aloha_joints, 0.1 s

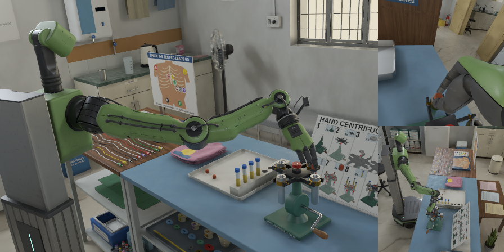R joints 47 67 43 -95 99, 330 -817 241, 18 -28 -94, -82 -57 1, 4, tips 15 32 124, 16 58 126, 6 45 62, -10 43 56. Torso joints 679. Base. Camera -766 -1141 791, 77 55 -33, 55 -83 -10
[0.829, 1.162, 0.753, -1.654, 1.721, 0.05, 0.015, 0.032, 0.124, 0.016, 0.058, 0.126, 0.006, 0.045, 0.062, -0.010, 0.043, 0.056, 0.679, 0.000, 0.000, 0.000]

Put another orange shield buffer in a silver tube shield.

[0.844, 1.171, 0.707, -1.628, 1.734, 0.00, 0.016, 0.044, 0.121, 0.018, 0.046, 0.122, 0.006, 0.045, 0.062, -0.010, 0.042, 0.056, 0.679, 0.000, 0.000, 0.000]
